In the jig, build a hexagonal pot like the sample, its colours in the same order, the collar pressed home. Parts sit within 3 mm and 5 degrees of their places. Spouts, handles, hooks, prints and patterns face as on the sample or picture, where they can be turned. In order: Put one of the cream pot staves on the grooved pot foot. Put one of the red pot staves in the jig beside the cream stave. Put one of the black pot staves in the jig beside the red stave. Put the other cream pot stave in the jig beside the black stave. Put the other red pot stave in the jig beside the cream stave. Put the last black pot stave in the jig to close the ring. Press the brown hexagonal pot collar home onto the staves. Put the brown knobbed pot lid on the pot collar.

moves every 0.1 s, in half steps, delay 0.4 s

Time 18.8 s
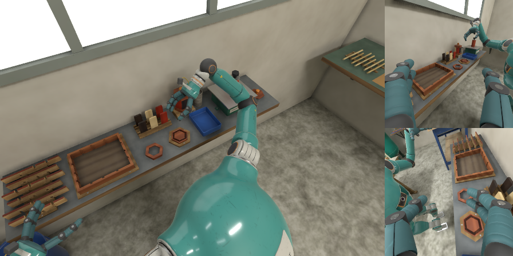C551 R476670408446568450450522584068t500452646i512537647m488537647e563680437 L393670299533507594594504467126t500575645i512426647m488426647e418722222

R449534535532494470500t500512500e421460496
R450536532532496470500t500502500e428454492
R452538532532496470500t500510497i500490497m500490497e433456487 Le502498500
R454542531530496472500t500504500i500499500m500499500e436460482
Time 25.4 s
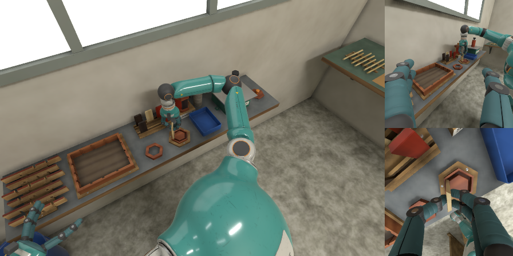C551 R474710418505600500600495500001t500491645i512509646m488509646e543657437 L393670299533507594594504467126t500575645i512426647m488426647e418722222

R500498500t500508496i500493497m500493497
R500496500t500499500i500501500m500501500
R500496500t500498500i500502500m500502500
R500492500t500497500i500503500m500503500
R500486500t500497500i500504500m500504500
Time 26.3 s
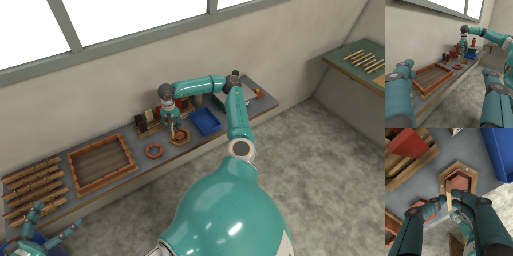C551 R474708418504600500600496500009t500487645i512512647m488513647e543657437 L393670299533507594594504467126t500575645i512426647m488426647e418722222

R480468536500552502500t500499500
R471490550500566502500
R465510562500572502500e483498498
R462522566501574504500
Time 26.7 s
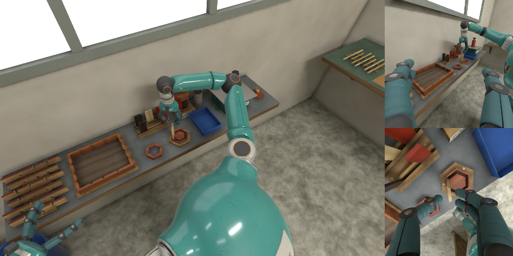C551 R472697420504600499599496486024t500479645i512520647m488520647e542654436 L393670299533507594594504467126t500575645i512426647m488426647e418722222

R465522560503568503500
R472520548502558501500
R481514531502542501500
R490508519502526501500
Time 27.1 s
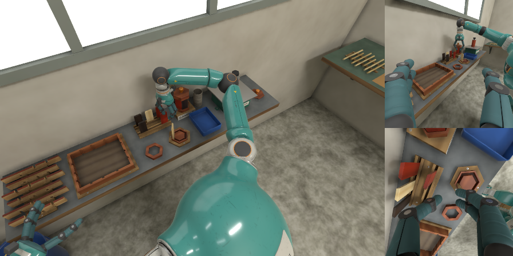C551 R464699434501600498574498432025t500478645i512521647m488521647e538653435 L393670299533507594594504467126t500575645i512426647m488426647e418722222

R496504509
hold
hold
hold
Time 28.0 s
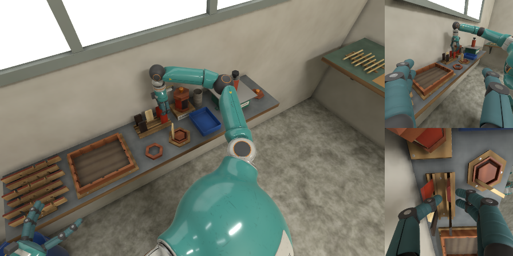C551 R460703441500600500552500415022t500480645i512519647m488519647e534655435 L393670299533507594594504467126t500575645i512426647m488426647e418722222

R500520500500500500500t500504500i500495500m500495500
R500510500t500506500i500495500m500495500
Rt500506500i500495500m500495500
R500500500t500505500i500495500m500495500
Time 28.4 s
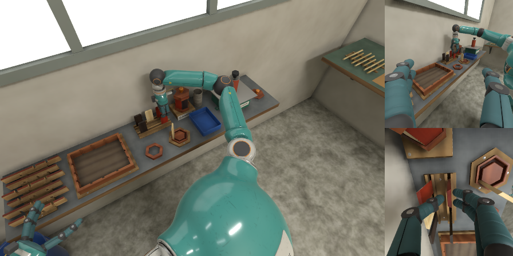C551 R460708441500600501552501414013t500484646i512514647m488514647e534658436 L393670299533507594594504467126t500575645i512426647m488426647e418722222

Rt500506497i500495498m500495498
R500492500t500518490i500486493m500486493
R500480500t500529482i500477487m500477487
R503454495500502500500t500531480i500475486m500475486
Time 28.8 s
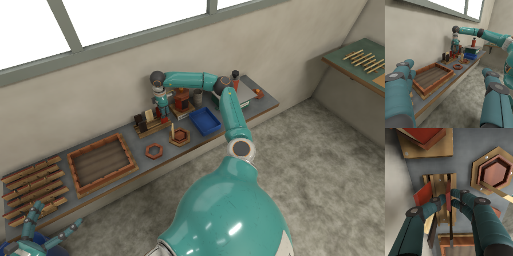C551 R460710441500600500552500415005t500488646i512510647m488510647e534658436 L393670299533507594594504467126t500575645i512426647m488426647e418722222

R507432488500504500500t500531480
R513416476500510500500
R518410465500518498500t500530481m500475486e505458488
R521412450498528499500i500475486
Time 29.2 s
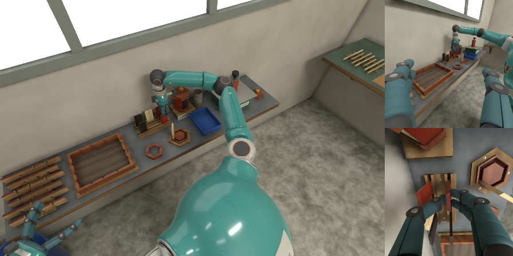C551 R460705440500600500551500414002t500490645i512509646m488508646e534656436 L393670299533507594594503467126t500575645i512426647m488426647e418722222

R524424437498536499500
R527446424498540499500
R528468411496542499500
R525492406496542499500
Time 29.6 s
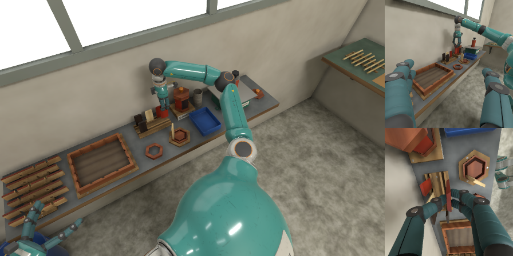C551 R464684431500600500536500407001t500490645i512509646m488509646e535648434 L393670299533507594594504467126t500575645i512426647m488426647e418722222

R523512406496542499500
R518538426496544499500
R511562450496544501500e515504503
R508582482496542501500
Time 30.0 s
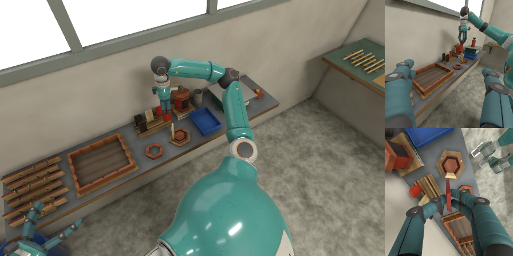C551 R470678414500600498509498400001t500490645i512509646m488509646e538644432 L393670299533507594594504467126t500575645i512426647m488426647e418722222

R510588506496542501500
R514578525496538501500
R518560535498532500500
R517536529498522500500
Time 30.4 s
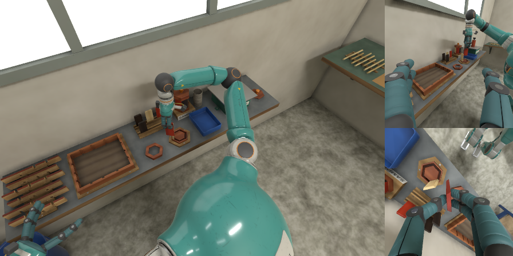C551 R473690403499600497477497403001t500490645i512509646m488509646e541645433 L393670299533507594594504467126t500575645i512426647m488426647e418722222

R510518518498514500500
R504506509
hold
hold
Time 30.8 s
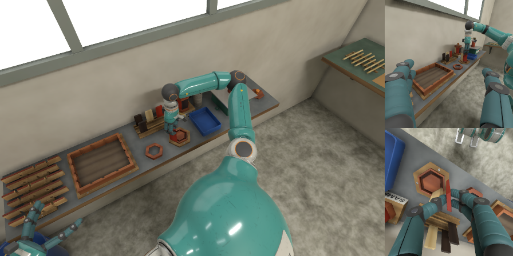C551 R476704408498600495454494411001t500490645i512509646m488508646e548650435 L393670299533507594594504467126t500575645i512426647m488426647e418722222

hold
R502500501
R505502505502500501500
R506504507504500501500
R506504507
R503506505
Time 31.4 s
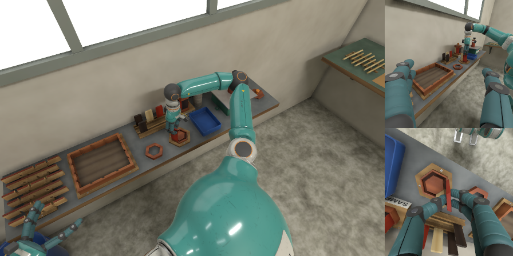C551 R477704410498600495452494413001t500490645i512509646m488508646e550651435 L393670299533507594594504467126t500575645i512426647m488426647e418722222

R503510503
R500512500
R500510500
R500510500
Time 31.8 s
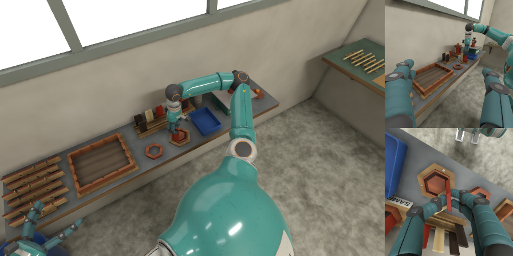C551 R478706411497600497452496412001t500490645i512509646m488508646e551651435 L393670299533507594594504467126t500575645i512426647m488426647e418722222

R500510500
R500510500
R500508500
hold
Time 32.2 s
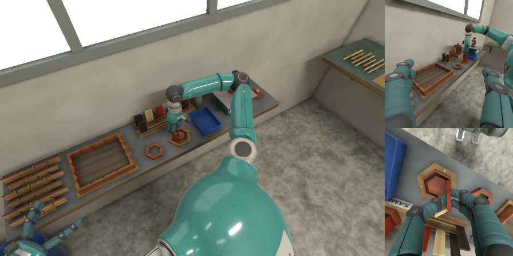C551 R478708411497600497452496412001t500490645i512509646m488508646e551652435 L393670299533507594594504467126t500575645i512426647m488426647e418722222

hold
R500500500t500523487i500480490m500480490
R500498500t500508496i500493497m500493497
Rt500499500i500501500m500501500
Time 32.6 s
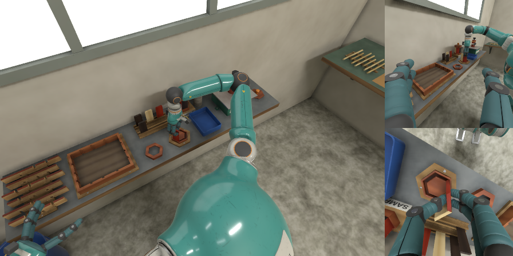C551 R478709411497600497452496412001t500490645i512509646m488509646e551652435 L393670299533507594594504467126t500575645i512426647m488426647e418722222

R500494500t500498500i500502500m500502500
R500488500t500497500i500503500m500503500
R498476500t500497500i500504500m500504500
R496454501502498500500t500490500i500510500m500510500
R488436503502494500500t500492500e484476493
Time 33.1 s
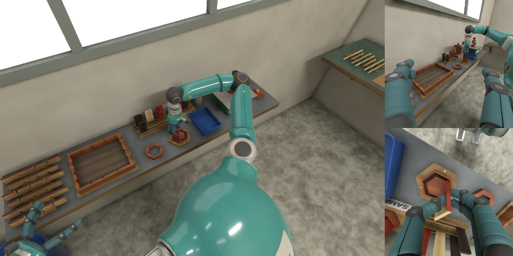C551 R478709411497600497452496412005t500488645i512510647m488510647e551652435 L393670299533507594594504467126t500575645i512426647m488426647e418722222

R467442510500480498500e464478494
R444460517500464498500
R418488526502448500500
R400510530504434499500
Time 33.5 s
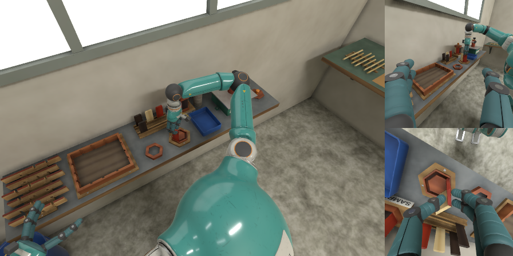C551 R477699412497600497454496411021t500480645i512518647m488518647e550649434 L393670299533507594594504467126t500575645i512426647m488426647e418722222

R392522531504426499500
R391524534504424501500
R403522531505430503500
R416520526505440503500
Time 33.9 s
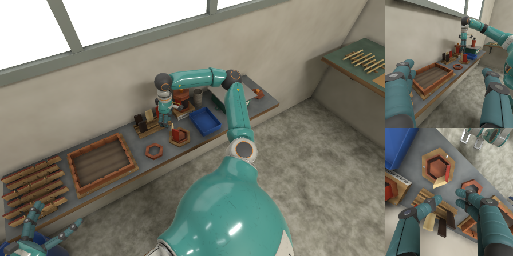C551 R463695416499600497483497402026t500478645i512521647m488521647e533649433 L393670299533507594594504467126t500575645i512426647m488426647e418722222

R439514519504458501500
R462510513502474501500
R483504506502488501500
hold
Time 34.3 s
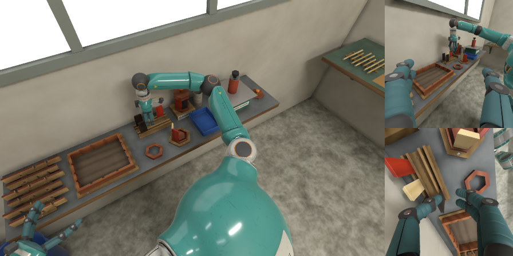C551 R439700423500600499541499409026t500478645i512521647m488521647e512654429 L393670299533507594594504467126t500575645i512426647m488426647e418722222

hold
hold
R499508502t500504500i500495500m500495500
R499516502e502502501
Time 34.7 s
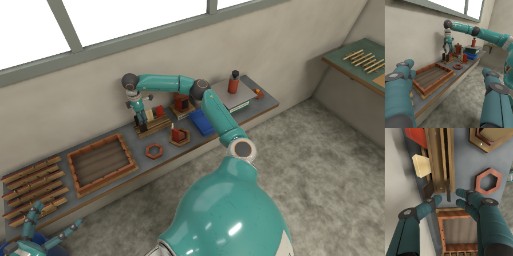C551 R434701425500600500551500414026t500478645i512521647m488521647e507655426 L393670299533507594594504467126t500575645i512426647m488426647e418722222

R499528502t500504500i500495500m500495500e503508503
R498536500498502500500t500504500i500495500m500494500e505512505
R500534500t500504500i500495500m500495500
R500522500500502500500t500504500i500495500m500494500
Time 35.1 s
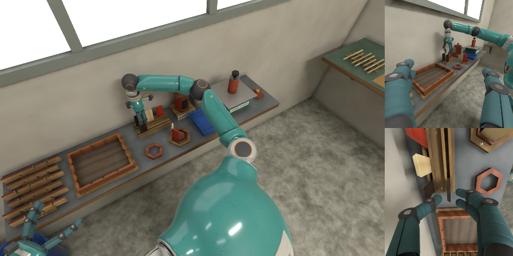C551 R434702425500600500551500414022t500480645i512519647m488519647e508655427 L393670299533507594594504467126t500575645i512426647m488426647e418722222

Rt500504501i500494500m500494500
R500502500t500504501i500494500m500494500
Rt500505500i500494500m500494500
Rt500502499i500499499m500498499
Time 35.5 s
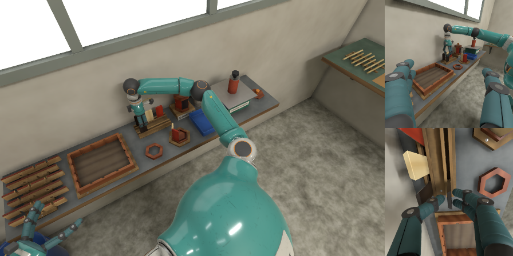C551 R434709425500600500550500414012t500484645i512513647m488513647e508657427 L393670299533507594594503467126t500575645i512426647m488426647e418722222

R500494500t500514493i500490495m500490495
R502482500t500525486i500481490m500481490
R506460499t500532479i500475486m500474485
R516442496t500531480
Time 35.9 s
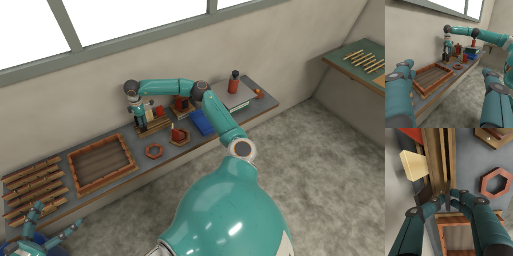C551 R433710425500600500550500413005t500487647i512509648m488509648e508657427 L393670299533507594594504467126t500575645i512426647m488426647e418722222

R533430490498500500500
R548426487i500475486
R562424483498498499500
R571426479
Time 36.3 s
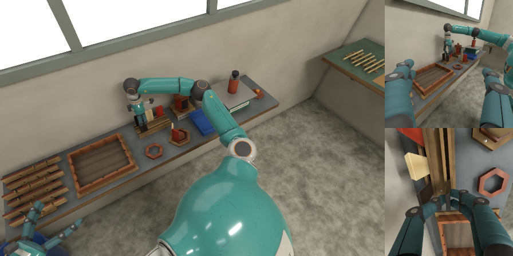C551 R434703425500600500550500413001t500489645i512508646m488508647e509654427 L393670299533507594594503467126t500575645i512426647m488426647e418722222

R576438476
R582452473498500499500
R589468467
R594484462497500497500
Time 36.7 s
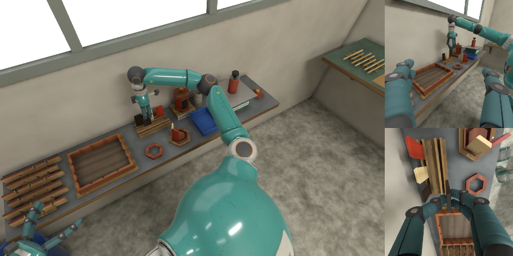C551 R446687422500600499551499414001t500490644i512508646m488508647e520647429 L393670299533507594594504467126t500575645i512426647m488426647e418722222

R597494457e579492506
R595500457
R589512459498500499500
R576524466
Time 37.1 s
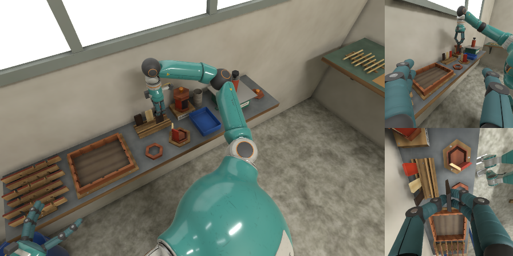C551 R465678415500600498551498414001t500490644i512508646m488508647e536644432 L393670299533507594594504467126t500575645i512426647m488426647e418722222

R554548475497498497500t500529482m500474485
R531568484
R511580502498500499500
R495582515
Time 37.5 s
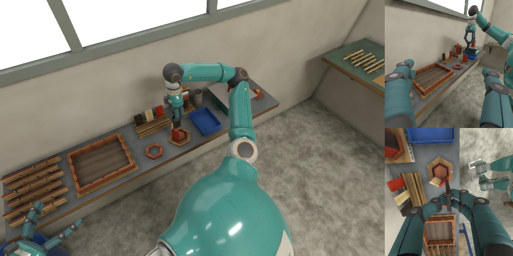C551 R485679406501600497551497414001t500490644i512508646m488508647e553645433 L393670299533507594594504467126t500575645i512426647m488426647e418722222

R484570526498500499500
R481554531e495514505
R484532526e496502501
R488514517e496500501
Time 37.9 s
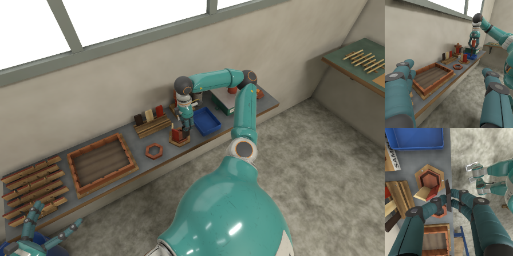C551 R491694404502600496551496414001t500490644i512508646m488508647e558650434 L393670299533507594594504467126t500575645i512426647m488426647e418722222

R494504508e499504502
hold
hold
hold
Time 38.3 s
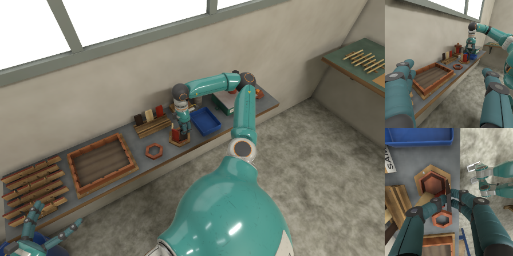C551 R487704410503600495551494414001t500490644i512508646m488508647e557652434 L393670299533507594594504467126t500575645i512426647m488426647e418722222

R500500502498498500500
R499502504
R497504505498498499500
R497504503498498499500
R499506502
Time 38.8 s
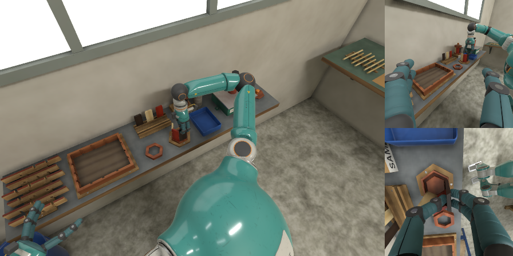C551 R487705410502600495552495414001t500490644i512508646m488508647e557652435 L393670299533507594594504467126t500575645i512426647m488426647e418722222

R499510502498500500500
R500512500
R500510500
R500510500
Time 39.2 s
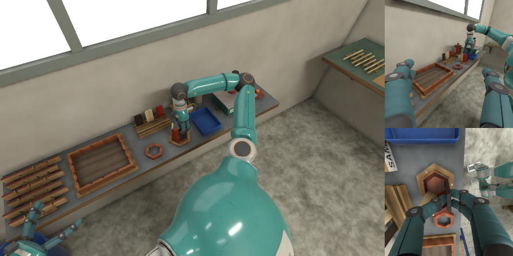C551 R486706411503600493553493415001t500490644i512508646m488508647e557653435 L393670299533507594594503467126t500575645i512426647m488426647e418722222

R500510500
R500510500
R500508500
hold
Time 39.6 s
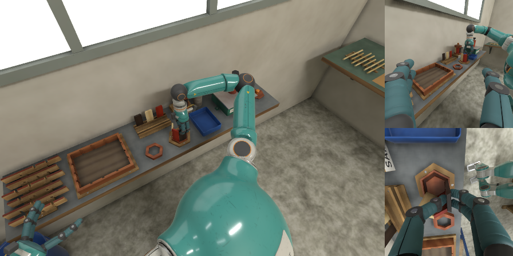C551 R486708411503600492553492415001t500490644i512508646m488508647e557653435 L393670299533507594594504467126t500575645i512426647m488426647e418722222

hold
Rt500515493i500486494m500486493
R500500500t500501500i500499500m500499500
R500498500t500499500i500501500m500501500
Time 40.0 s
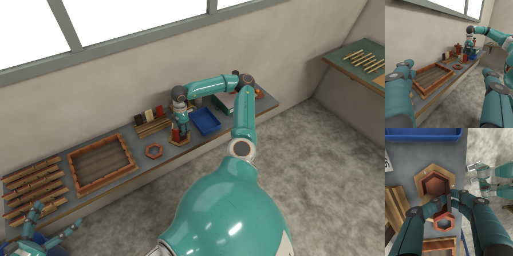C551 R486710411503600493553492415001t500490644i512508646m488508647e557654435 L393670299533507594594504467126t500575645i512426647m488426647e418722222

R500496500t500498500i500503500m500503500
R500490500t500497499i500503499m500503499
R500478500t500492499i500509499m500510499
R497454503502500501500t500489500i500510500m500511500
R491436506t500493501m500509500
R474440519502500501500m500504500
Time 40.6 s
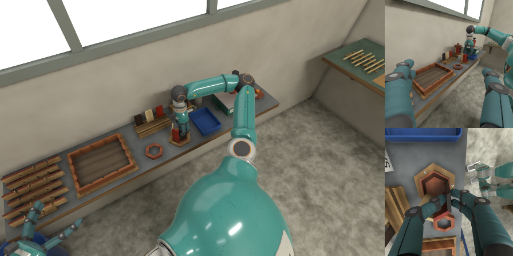C551 R486709411503600492553492415007t500487645i512511647m488511647e557654435 L393670299533507594594503467126t500575645i512426647m488426647e418722222

R456458533
R435482546504500499500e441492502
R419504558504502501500e426498501
R410516562e420508500
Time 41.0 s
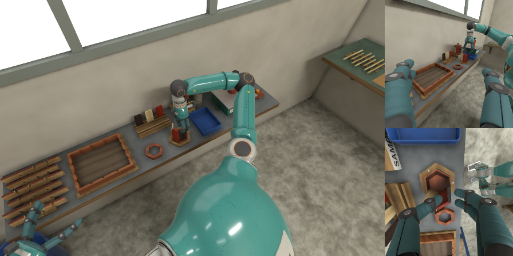C551 R485698413502600494553494415026t500478645i512520647m488521647e554651435 L393670299533507594594504467126t500575645i512426647m488426647e418722222

R408522565504500501500e419512496
R407522567505500503500
R409520567505500503500
R418518560
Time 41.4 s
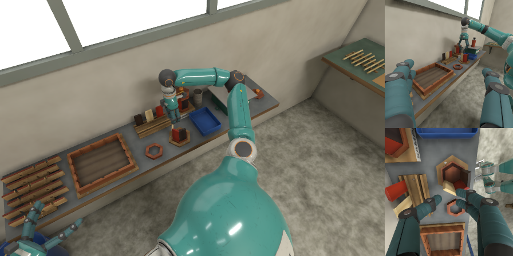C551 R469695423502600496552495415026t500478645i512521647m488521646e539651435 L393670299533507594594504467126t500575645i512426647m488426647e418722222

R430516551504500501500
R449512537
R468508522
R486504510
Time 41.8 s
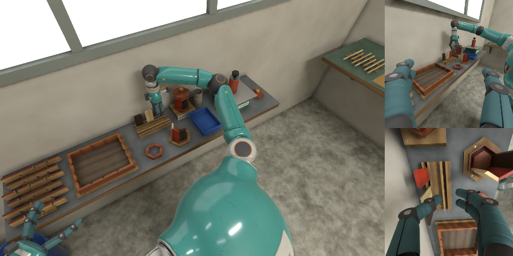C551 R450699438501600497552497415026t500478645i512521647m488521646e520654432 L393670299533507594594504467126t500575645i512426647m488426647e418722222

R497502503502502501500
hold
hold
R499508502t500504500i500496500m500496500
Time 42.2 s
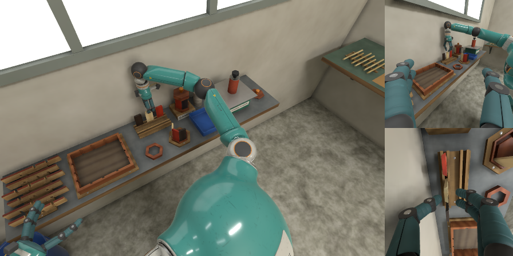C551 R440701444501600499552498415026t500478645i512521647m488521646e511656428 L393670299533507594594504467126t500575645i512426647m488426647e418722222

R499516502t500505500i500495500
R499528502t500505500i500495500m500496500
R499534502500498502500t500505500i500495500m500495500
R499532502t500505500i500495500
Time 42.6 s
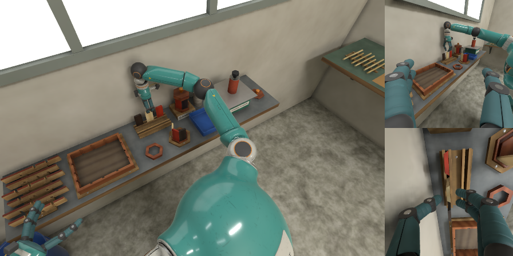C551 R440702445500600500552500414026t500478645i512521647m488521646e511656429 L393670299533507594594504467126t500575645i512426647m488426647e418722222

R500520500t500505500i500495500m500495500
R500510498t500505500i500495500m500495500
Rt500505500i500495500m500495500
Rt500505500i500495500m500495500
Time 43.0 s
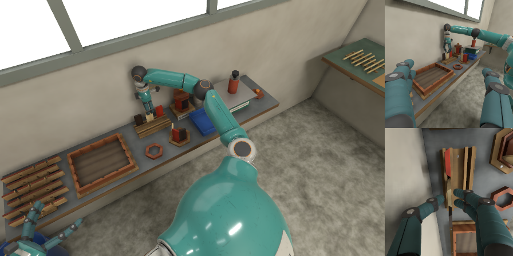C551 R439708445500600500552500415015t500484645i512515647m488516646e512659430 L393670299533507594594504467126t500575645i512426647m488426647e418722222

R500498502t500501499i500499499m500499499
R500492502t500513494i500490495m500491496
R502482500t500524486i500481490m500482491
R507460494t500531479i500475486m500476487
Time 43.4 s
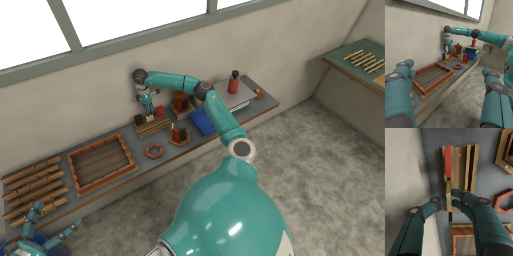C551 R439710445500600500552500415005t500489646i512511647m488511647e512659430 L393670299533507594594504467126t500575645i512426647m488426647e418722222

R516440490500498500500t500530480m500476487
R535428482500490500500t500529481i500475487
R551428474500484500500t500528482m500475487
R566432468500476498500e562466510
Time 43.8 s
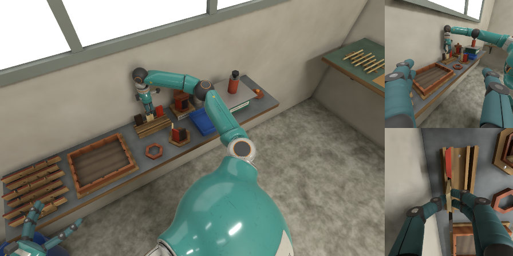C551 R440706445500600500552500415002t500491645i512510646m488510646e513657430 L393670299533507594594503467126t500575645i512426647m488426647e418722222

R576436464500468498500e568464509
R583448462498464499500
R591464460497464497500
R596480461497464497500
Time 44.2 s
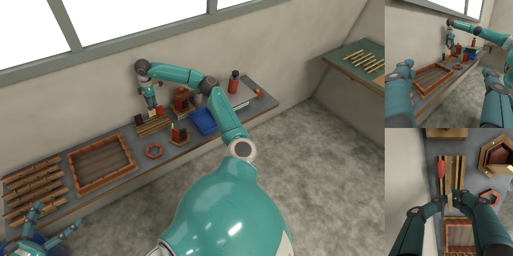C551 R448692440499600500560500420001t500491644i512510646m488510646e523650431 L393670299533507594594504467126t500575645i512426647m488426647e418722222

R600492460497464497500
R603500459497464497500
R601504460499464496500
R586514463499464496500
